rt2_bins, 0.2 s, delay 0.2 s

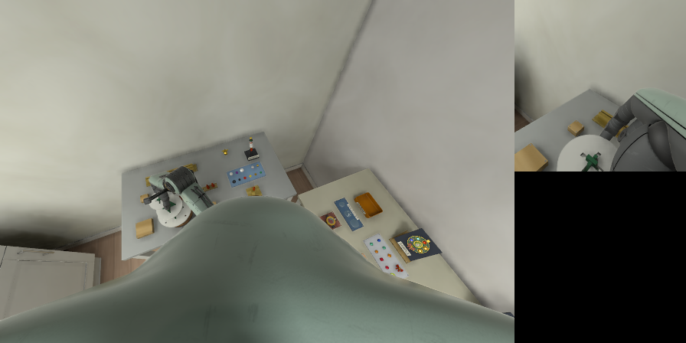R 361 408 1029, -28 31 -91, 76 65 0, 54, tips 19 5 149, 19 101 150, 8 54 76, -13 51 67. Base. Camera 96 0 1718, 49 0 -87, -1 -100 0

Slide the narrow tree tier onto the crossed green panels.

0 128 128 115 126 128 126 170 128 128 128 128 128 128 128 128 128 128 128 128 128 128 128
